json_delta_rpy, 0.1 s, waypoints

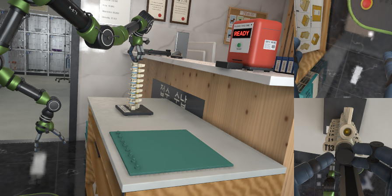R 609 209 1041, 1 -1 -100, 26 -97 1, 24, tips 0 -21 129, 12 21 130, -12 19 131. L 165 227 548, 24 2 -97, -97 -7 -24, 126, tips 0 75 145, 12 -74 147, -12 -74 147. Base. Camera 172 -1076 1118, 38 90 -21, 93 -36 9

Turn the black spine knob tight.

{"right": {"position": {"x": -0.7, "y": 1.1, "z": 0.8}, "rotation": {"roll": 1.0, "pitch": 0.5, "yaw": 24.0}, "grip": 0.16, "thumb": {"thumb_x": 0.0, "thumb_y": 2.0, "thumb_z": 0.0}, "index": {"index_x": 0.0, "index_y": -0.3, "index_z": -0.2}, "middle": {"middle_x": 0.0, "middle_y": -2.0, "middle_z": -1.0}}, "left": {"position": {"x": 0.0, "y": -0.7, "z": 0.1}, "rotation": {"roll": 0.1, "pitch": -0.3, "yaw": -0.1}}, "base": {"forward": 0.1, "left": 0.0, "turn_left": 0.0}}
